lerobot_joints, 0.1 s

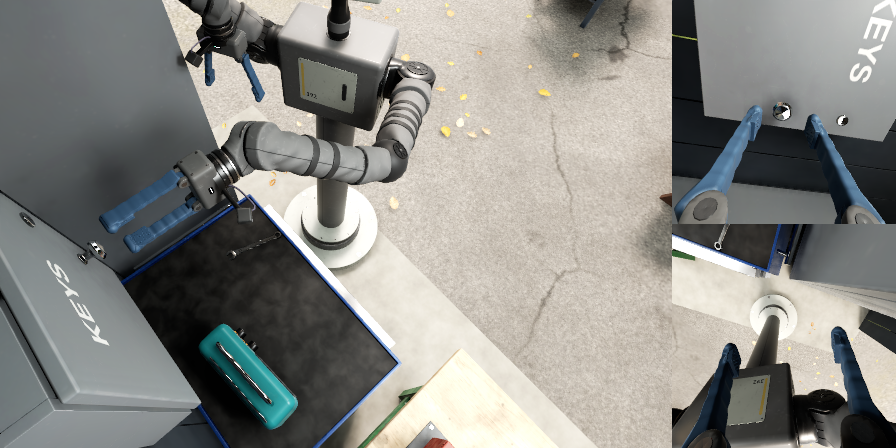R joints -21 139 67 112 -75 120 -157, 315 -171 346, 0 0 -100, 0 -100 0, 124. L joints 103 6 -59 59 -150 49 110, 800 -71 536, 88 -47 0, 0 0 100, 60. Camera 932 301 1093, -42 -12 -90, -35 94 4
{"right_j1.pos": -20.5, "right_j2.pos": 139.4, "right_j3.pos": 66.8, "right_j4.pos": 112.3, "right_j5.pos": -75.2, "right_j6.pos": 119.7, "right_j7.pos": -156.7, "right_grip.pos": 100, "left_j1.pos": 102.9, "left_j2.pos": 6.1, "left_j3.pos": -59.1, "left_j4.pos": 58.7, "left_j5.pos": -150.0, "left_j6.pos": 49.3, "left_j7.pos": 110.2, "left_grip.pos": 49}

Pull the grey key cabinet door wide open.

{"right_j1.pos": -20.5, "right_j2.pos": 139.4, "right_j3.pos": 66.8, "right_j4.pos": 112.3, "right_j5.pos": -75.2, "right_j6.pos": 119.7, "right_j7.pos": -156.6, "right_grip.pos": 100, "left_j1.pos": 103.4, "left_j2.pos": -1.6, "left_j3.pos": -57.0, "left_j4.pos": 43.1, "left_j5.pos": -146.3, "left_j6.pos": 39.3, "left_j7.pos": 105.6, "left_grip.pos": 42}
